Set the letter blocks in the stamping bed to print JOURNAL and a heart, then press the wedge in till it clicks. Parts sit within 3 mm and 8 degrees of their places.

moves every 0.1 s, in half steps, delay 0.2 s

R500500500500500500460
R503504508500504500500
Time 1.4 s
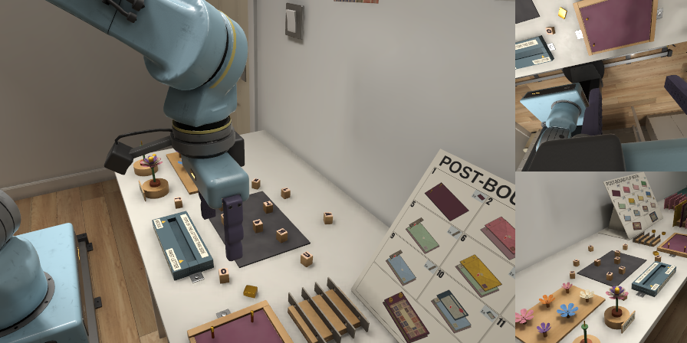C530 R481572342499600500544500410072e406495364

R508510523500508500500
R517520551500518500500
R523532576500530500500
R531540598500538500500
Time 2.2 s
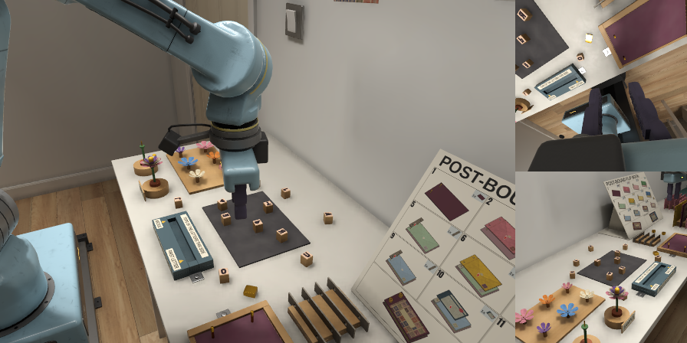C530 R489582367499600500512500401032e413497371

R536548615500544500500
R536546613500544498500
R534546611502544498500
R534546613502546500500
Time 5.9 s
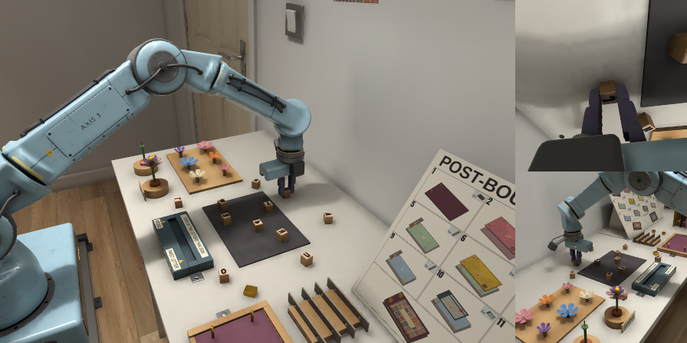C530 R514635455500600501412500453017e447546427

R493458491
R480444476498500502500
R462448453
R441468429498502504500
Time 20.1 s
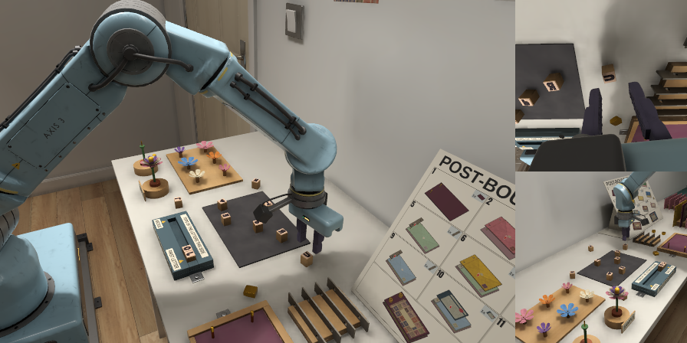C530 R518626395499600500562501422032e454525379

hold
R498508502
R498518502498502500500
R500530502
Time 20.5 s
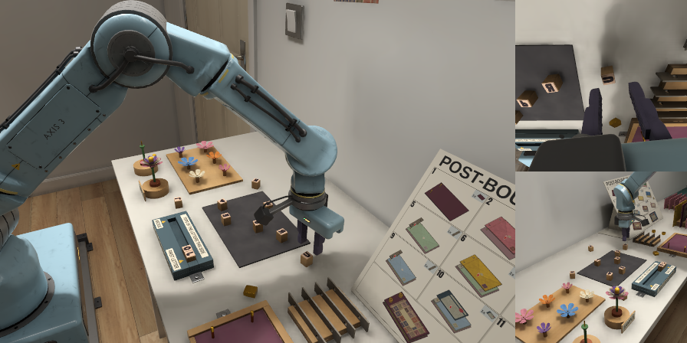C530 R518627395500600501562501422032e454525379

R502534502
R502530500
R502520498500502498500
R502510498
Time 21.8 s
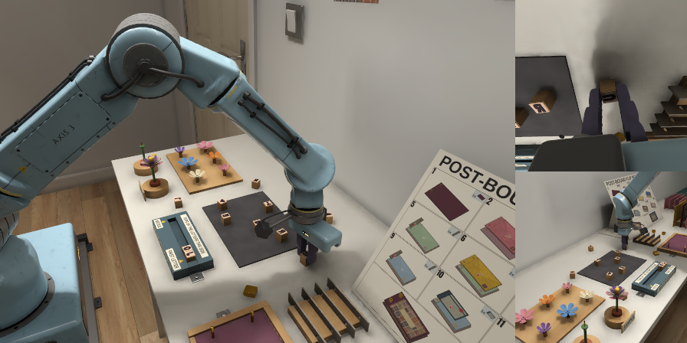C530 R518635395500600500561500421018e457530381

R500498500500500500494
R500484500
R496464500500502500500
R484446499500514498500
R466440501498528498500
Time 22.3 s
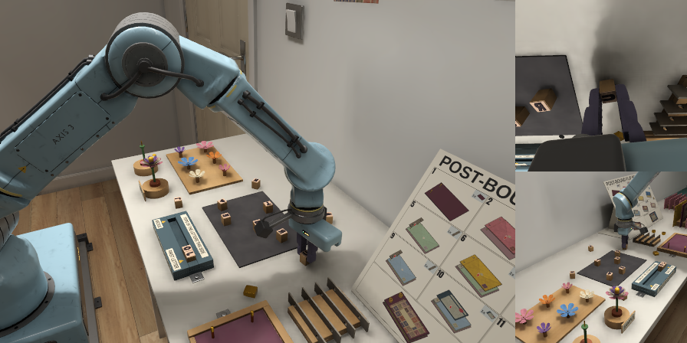C530 R518634395500600500561500421017e457529381

R438456506496552498500
R417478509496574498500
R402494509494584499500
R398500507494588501500
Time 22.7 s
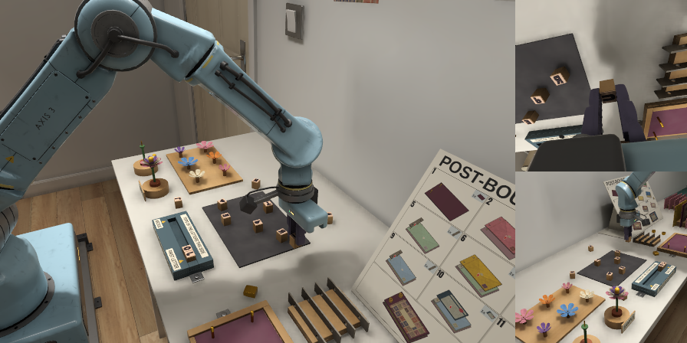C530 R510623395501600498541498409017e447519383

R396502507494588503500
R394502507492590503500
R396502509492590505500
R397502511494588505500
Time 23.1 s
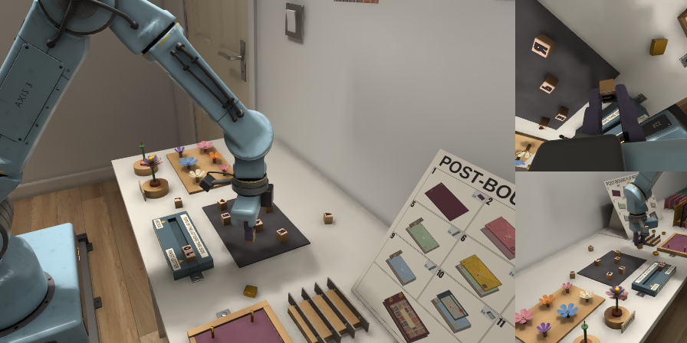C530 R488622397499600493477493403017e433511392

R406504508496580504500
R418508507497568506500
R446514505499548506500
R470516505500526502500
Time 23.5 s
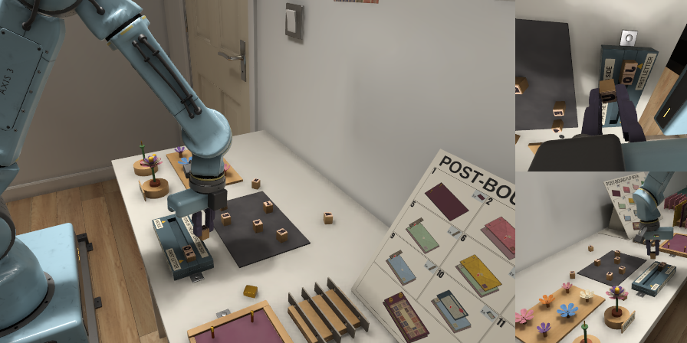C530 R466622399491599491423488437017e421506398

R488510501500510500500
hold
hold
hold
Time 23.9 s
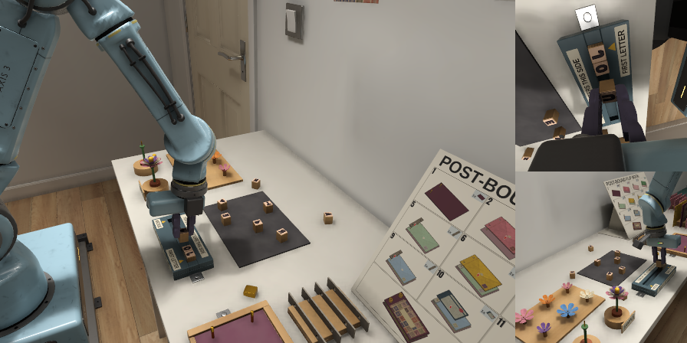C530 R458624400487599493411486458017e419505400

R500510500500500502500
R502518500
R502520500
R502516500
R502512500
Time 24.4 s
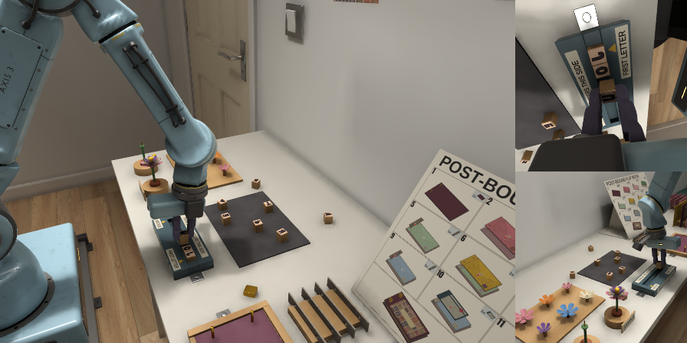C530 R458626400486599493411485458017e421507401

R504510502
R502508500504500496500
R502508498505500490500
R502506496507500485500
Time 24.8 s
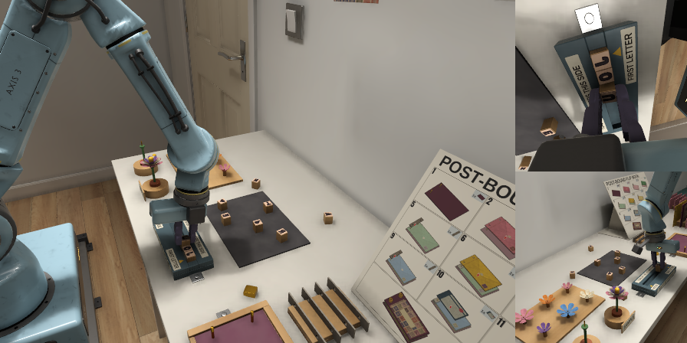C530 R459629400487599493411485458017e423508402

R500508498507500485500
R500506498505500488500
R500504498503500494500
hold
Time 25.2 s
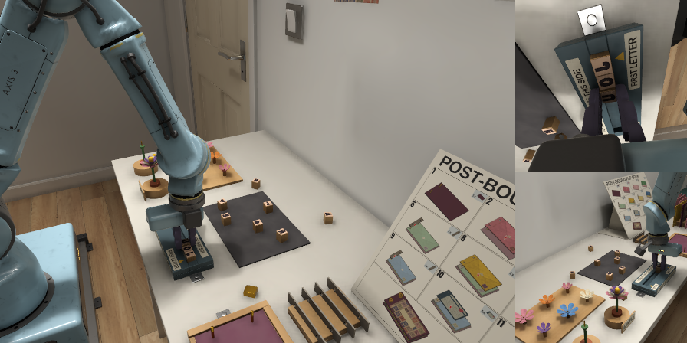C530 R459631399496600498410495457017e423507399

hold
hold
R500502500500500500515
R502502500
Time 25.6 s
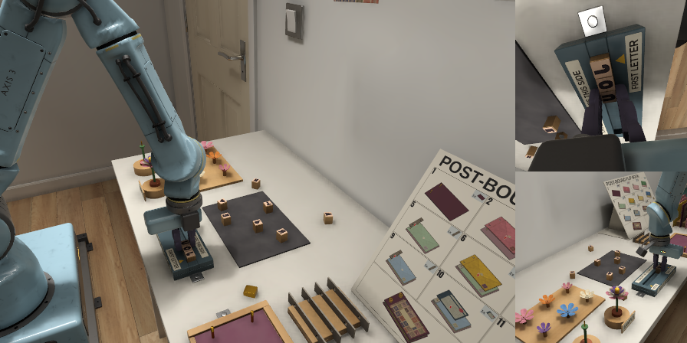C530 R459631399499600499410499457017e423506398

hold
hold
hold
R502498502
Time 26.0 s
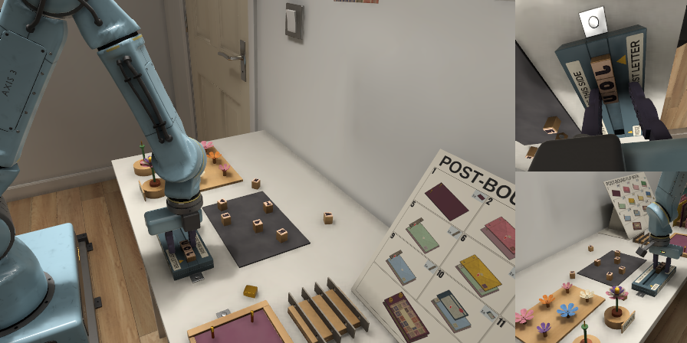C530 R459632399499600499410499457032e423507398

R502490502
R500478500
R508468501
R523460506500498500500
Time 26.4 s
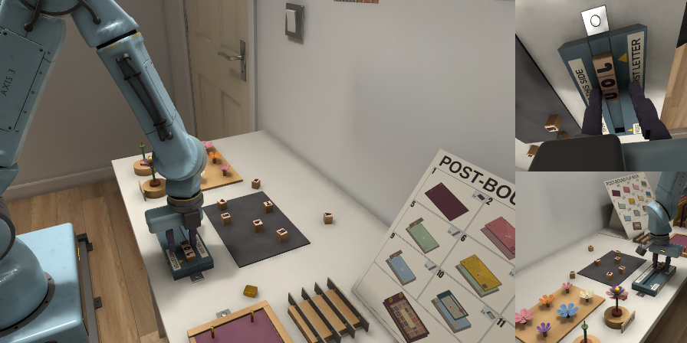C530 R459630399499600499410499457032e422506398

R547464512500496500500
R578478519500494500500
R600492523500492500500
R609496526500490500500
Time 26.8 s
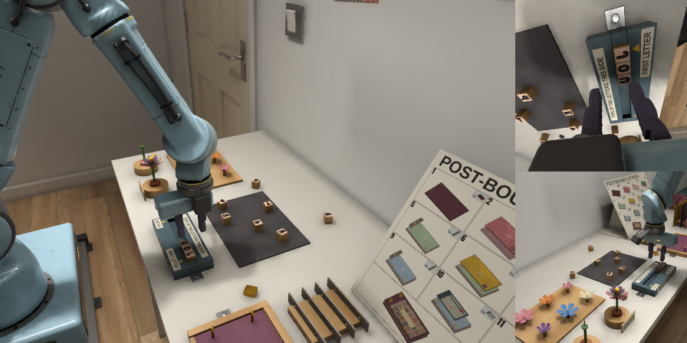C530 R467622401499600499411499455032e419504397

R609498526500490498500
R611500526502490498500
R605506525502492500500
R596510521500492500500
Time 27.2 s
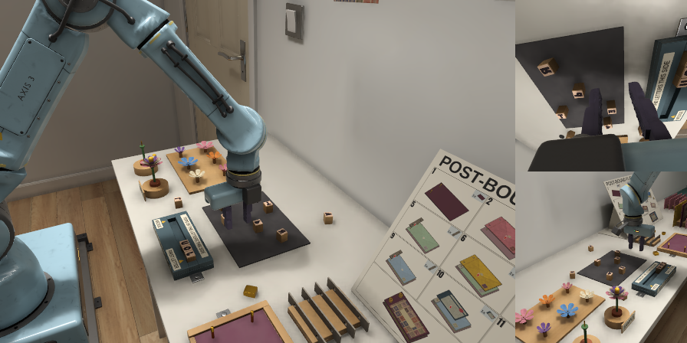C530 R491622407499600499414499449032e430512401

R572516518500494498500
R543522510502496498500
R519518506
hold
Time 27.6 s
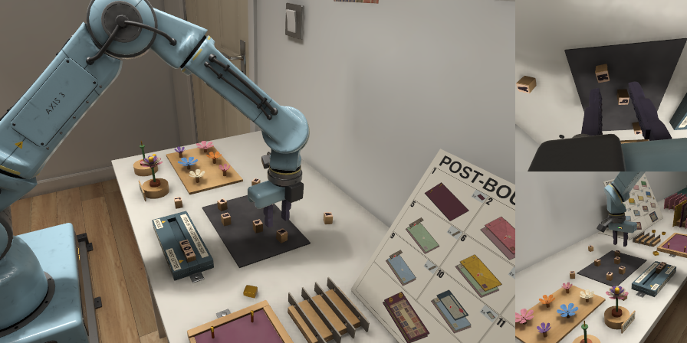C530 R509625411499600500417499444032e443523404

hold
R500500500
hold
R500508498
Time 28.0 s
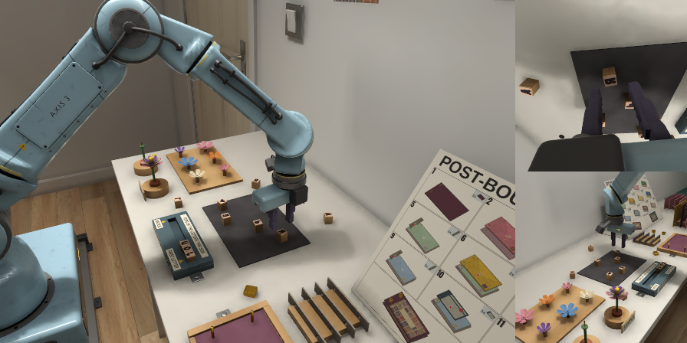C530 R510626411500600500417500444032e445525404

R498524498498502500500
R498534498
R496534498500502500500
R498526498
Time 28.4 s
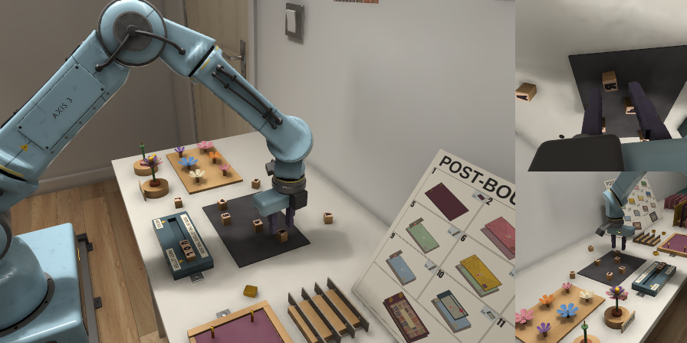C530 R510630411499600499417499445032e446526405

R498512500
hold
hold
hold
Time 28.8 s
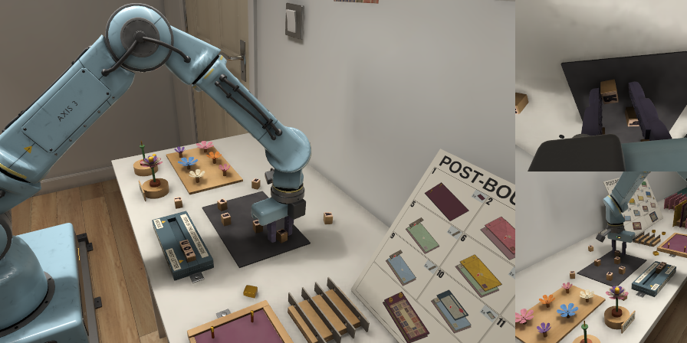C530 R510634411500600500416499445032e448529406

R500500500500500500481
hold
hold
hold
hold
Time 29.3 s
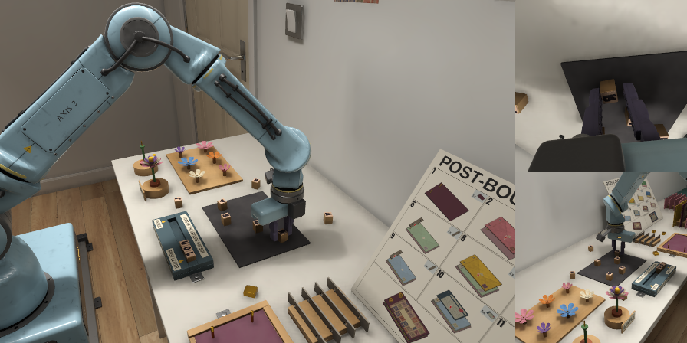C530 R510634411500600500416500445026e448529405

hold
R500492500500500500494
R500480500
R492464499
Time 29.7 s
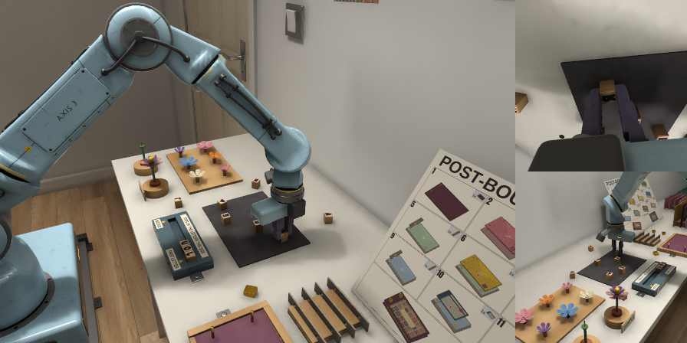C530 R510634411500600500416499445017e448529405

R476448496498502500500
R447450493496504504500
R417466489497506506500
R396484485497508506500
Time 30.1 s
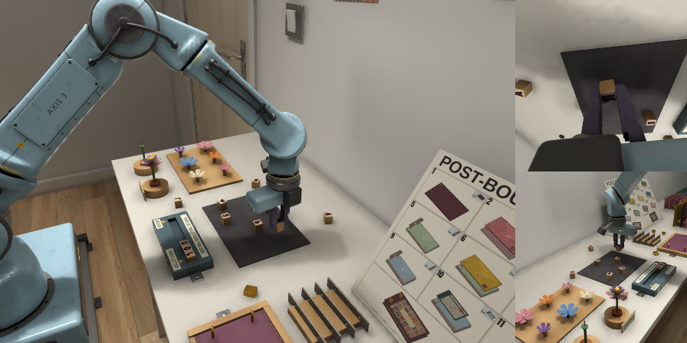C530 R507627410500600499416499446017e443524405

R388494484495508509500
R388500484495508509500
R388502484495508509500
R390504486495508509500
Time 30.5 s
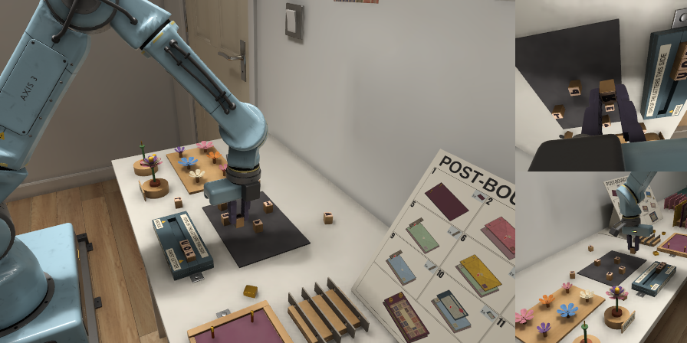C530 R483622407494600496413493451017e430513404

R402508487497508508500
R425512489497506506500
R453514494498504504500
R478514498
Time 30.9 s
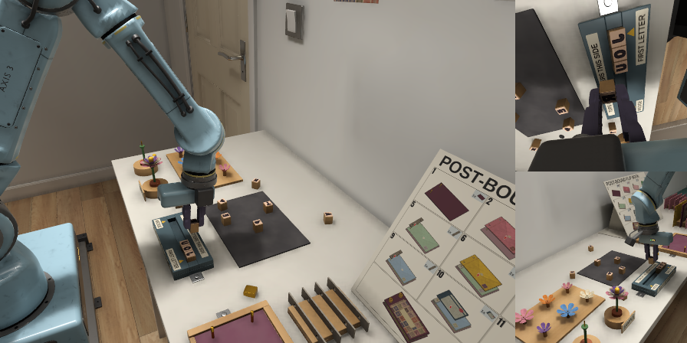C530 R461623404489599494411487457017e419506402

R492506499
hold
hold
hold
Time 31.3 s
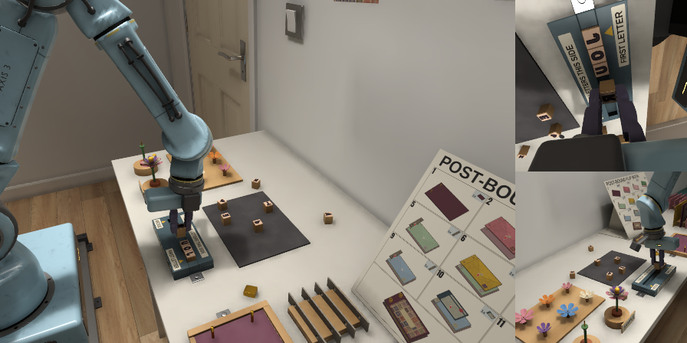C530 R456625403487599493411486458017e417505402

R500510500500500502500
R502518500
R502520500
R500516500
R502512500
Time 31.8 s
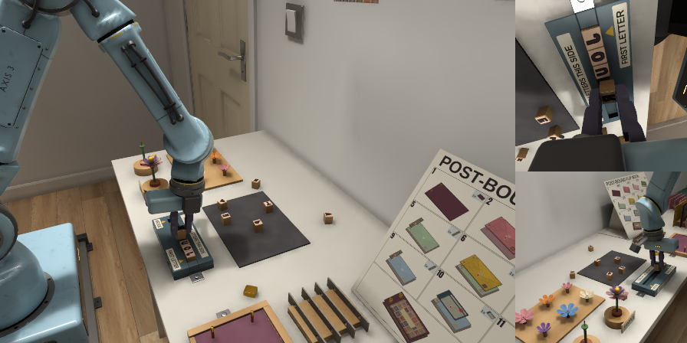C530 R456627403486599493411485458017e419507403

R504510502
R504508500502500496500
R502506498503500490500
R500506498507500485500
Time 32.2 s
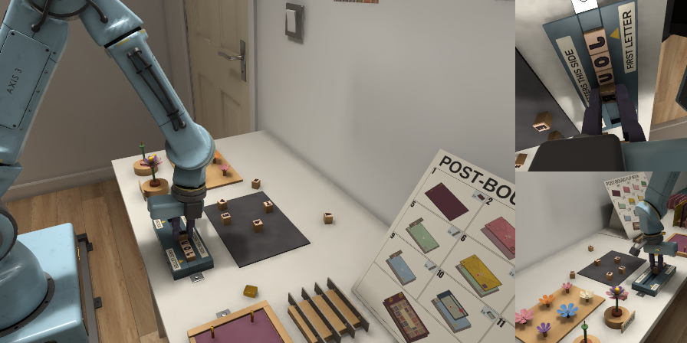C530 R457629404486599493411485458017e422508404

R500508498509500483500
R500506496505500488500
R500504498501500494500
R500502500
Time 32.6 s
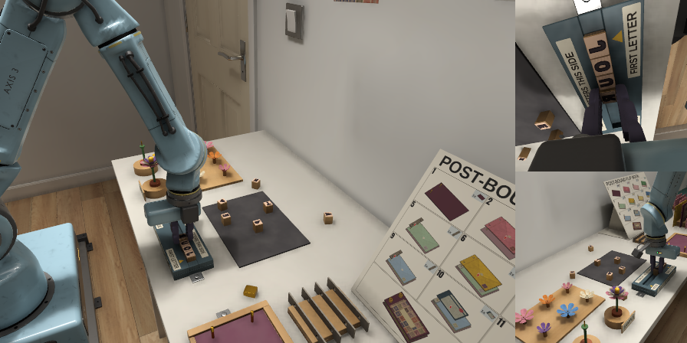C530 R457631403496600498410496457017e421507401

hold
hold
R500500500500500500515
hold
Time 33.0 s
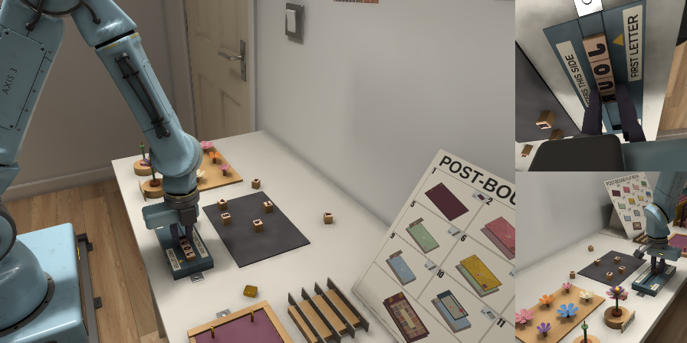C530 R457632403499600498410498457017e421507401

R502500500
hold
hold
R502500500
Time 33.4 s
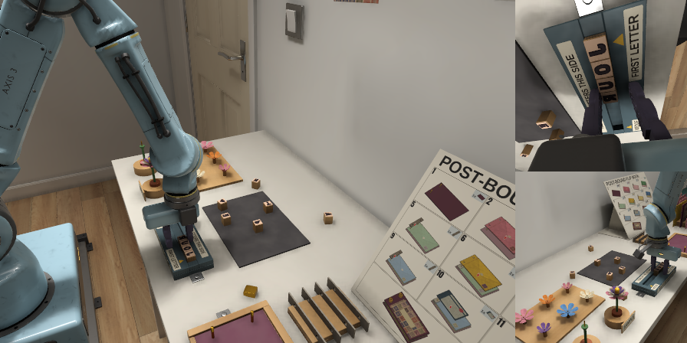C530 R457632403499600498410498457032e421507401

R502496502
R502482502
R502468504500498500500
R510460519500494500500
R522460542500488500500
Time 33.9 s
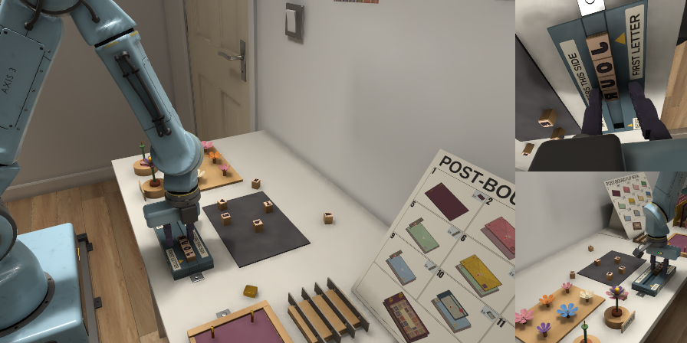C530 R457630403499600498410498457032e420506400

R541472573500480500500
R555488595502472500500
R562498607502468500500
R562500609500466500500
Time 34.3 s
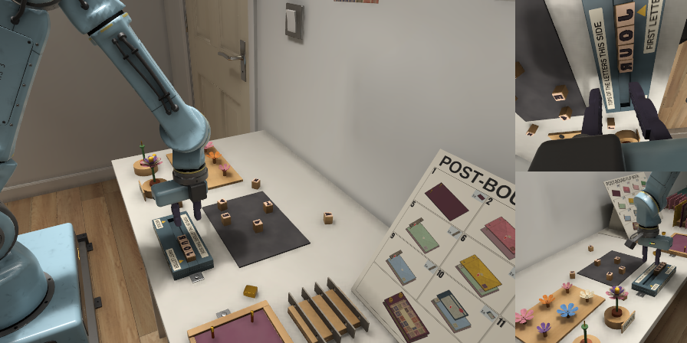C530 R463622412499600499414499449032e415505402

R562500611500466500500
R562500611502468500500
R562500609502468498500
R562502609502468498500
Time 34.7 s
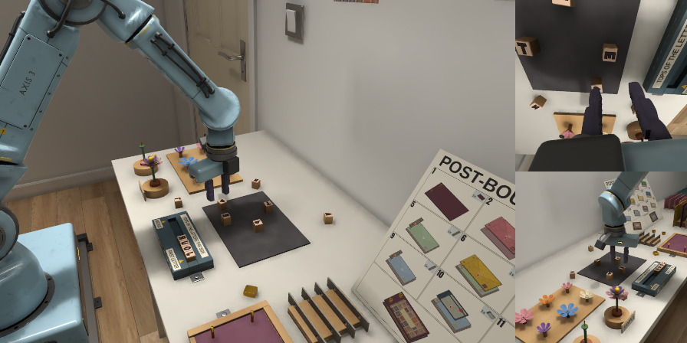C530 R474622433499600499427498431032e422513414

R557508601502470500500
R550514586500474500500
R534522561500482500500
R519526532502490498500
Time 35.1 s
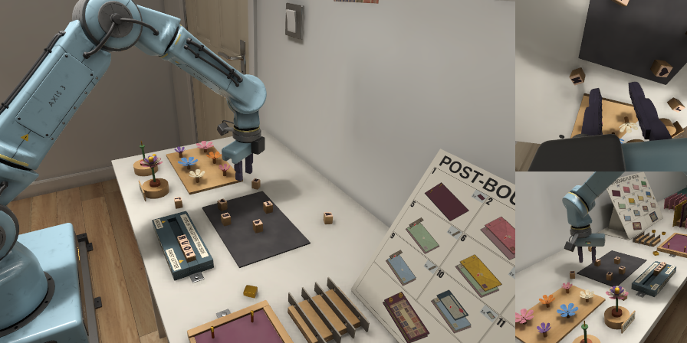C530 R489623459499600499448499414032e431526424

R509518509
hold
hold
hold
